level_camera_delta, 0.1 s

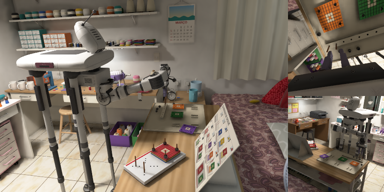R 144 605 1674, 1 100 1, -29 1 -96, 24. Base. Camera 723, -2 34 94, 100 5 0

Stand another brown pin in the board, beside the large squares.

R499518499500501500490 B500500500
